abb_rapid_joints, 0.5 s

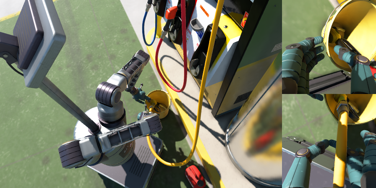R joints -43 116 16 87 40 -14 -20, 66 393 323, -23 26 -94, 92 38 -12, 0, tips 0 -12 231, 37 124 233, 0 9 235, -37 124 232. L joints 90 89 -22 90 127 50 -34, -42 608 246, 32 17 -93, 95 -2 33, 36, tips 0 34 232, 37 -32 235, 0 -31 234, -37 -31 235. Torso joints 25. Camera 612 -152 2184, -33 36 -87, 89 43 -16
T_ROB_R: MoveAbsJ [-43.1,116.2,15.8,87.3,40.3,-14.3,-19.6], vmax, fine, tool0;
T_ROB_R: g_MoveTo 0.0;
T_ROB_R: Set_thumb [0.0,-11.9,230.8];
T_ROB_R: Set_index [36.8,123.5,232.8];
T_ROB_R: Set_middle [0.0,9.1,234.9];
T_ROB_R: Set_ring [-36.8,123.8,232.5];
T_ROB_L: MoveAbsJ [90.3,89.0,-22.2,89.7,127.1,50.3,-34.3], vmax, fine, tool0;
T_ROB_L: g_MoveTo 35.9;
T_ROB_L: Set_thumb [0.0,33.5,232.1];
T_ROB_L: Set_index [36.8,-31.7,234.6];
T_ROB_L: Set_middle [0.0,-30.6,234.4];
T_ROB_L: Set_ring [-36.8,-30.6,234.6];
Set_torso [24.9];

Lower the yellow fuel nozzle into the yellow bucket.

T_ROB_R: MoveAbsJ [-42.4,116.4,16.3,87.8,39.5,-15.6,-19.5], vmax, fine, tool0;
T_ROB_R: Set_thumb [0.0,9.0,220.8];
T_ROB_R: Set_index [36.9,123.4,233.1];
T_ROB_R: Set_middle [0.0,-26.9,215.0];
T_ROB_R: Set_ring [-36.9,123.3,232.3];
T_ROB_L: MoveAbsJ [90.9,89.0,-21.1,91.0,129.9,50.7,-34.3], vmax, fine, tool0;
T_ROB_L: g_MoveTo 32.2;
T_ROB_L: Set_thumb [0.0,31.1,231.6];
T_ROB_L: Set_index [36.9,-28.7,234.6];
T_ROB_L: Set_middle [0.0,-29.1,234.4];
T_ROB_L: Set_ring [-36.9,-28.6,234.6];
